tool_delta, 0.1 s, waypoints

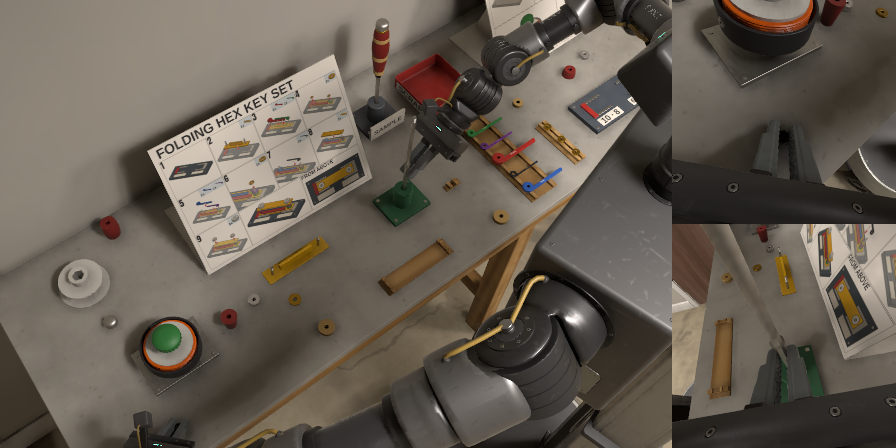R 156 1239 869, -61 64 -46, -60 0 80, 8. L -283 1341 370, 12 71 69, 99 -1 -17, 12. Camera 1359, 0 86 51, 100 0 0

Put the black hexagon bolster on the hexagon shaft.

R500499499500500501526 L501499499500500500488
